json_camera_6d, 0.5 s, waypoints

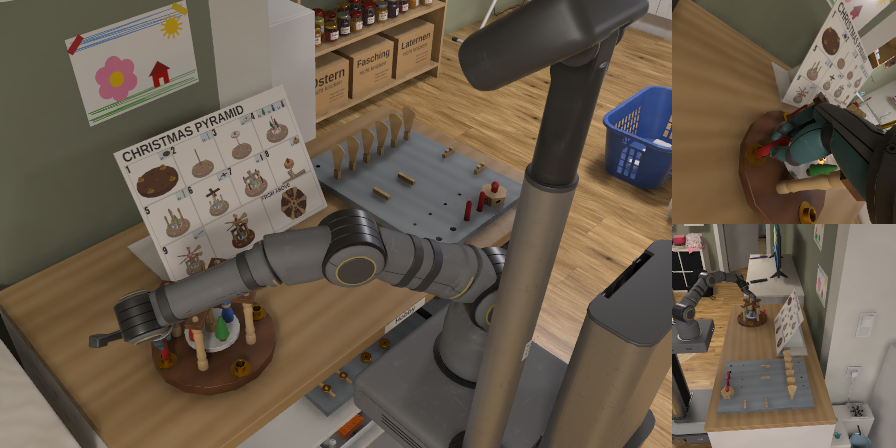R -299 200 1155, -3 74 67, -5 -67 74, 5, tips 13 31 105, 20 49 105, 6 49 105. Base. Camera 971, 1 -78 -63
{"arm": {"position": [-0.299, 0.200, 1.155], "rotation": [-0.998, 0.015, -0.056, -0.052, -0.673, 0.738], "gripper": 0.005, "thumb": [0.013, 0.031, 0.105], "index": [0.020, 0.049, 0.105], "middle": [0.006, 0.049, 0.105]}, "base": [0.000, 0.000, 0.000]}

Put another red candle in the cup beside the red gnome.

{"arm": {"position": [-0.300, 0.209, 1.162], "rotation": [-0.998, 0.020, -0.053, -0.052, -0.670, 0.741], "gripper": 0.000, "thumb": [0.015, 0.039, 0.101], "index": [0.019, 0.043, 0.104], "middle": [0.006, 0.046, 0.104]}, "base": [0.000, 0.000, 0.000]}
